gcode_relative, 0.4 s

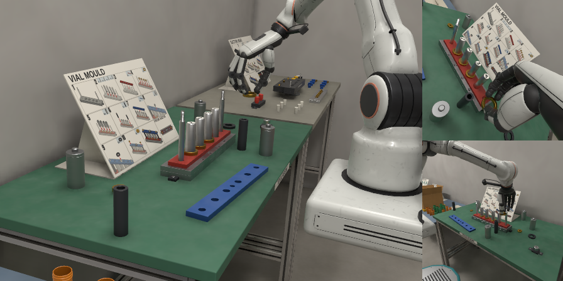R 513 -419 196, 1 -1 -100, 83 56 0, 23, tips 24 52 172, 35 93 176, 7 100 176, -17 111 173, -39 114 155. Base. Camera 31 1015 480, 38 -88 -30, -91 -41 5

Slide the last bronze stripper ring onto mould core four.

G91 G1 X51.3 Y63.8 Z3.8 A-0.2 B-0.1 C7.0 S8.7
